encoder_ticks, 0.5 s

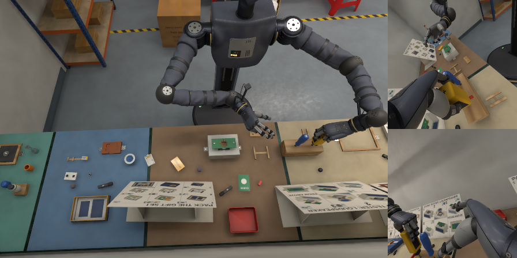R joints 81 29 -106 121 -23 -59 163, 507 95 1040, 32 89 -34, 90 -18 39, 96, tips 15 -12 123, 24 105 124, 6 106 125, -9 41 66, -21 39 60. L joints 70 57 -57 73 111 -93 -75, 542 351 986, 0 -1 -100, 0 100 -1, 36, tips 15 -20 124, 23 -71 126, 6 -71 125, -10 -43 56, -22 -42 51. Torso joints 679. Base. Camera 936 -242 1961, -43 -1 -91, 4 100 -3
2974,2373,839,3424,1782,1378,3906,96,15,-12,123,24,105,124,6,106,125,-9,41,66,-21,39,60,2839,2701,1405,2877,3313,989,1198,36,15,-20,124,23,-71,126,6,-71,125,-10,-43,56,-22,-42,51,679,0,0,2048

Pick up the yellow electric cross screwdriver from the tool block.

2976,2375,839,3426,1784,1378,3903,96,15,-12,123,24,106,124,5,106,125,-10,41,66,-21,39,60,2858,2700,1411,2879,3314,970,1214,21,17,-45,117,22,-57,122,6,-58,121,-10,-43,55,-22,-42,51,679,0,0,2048
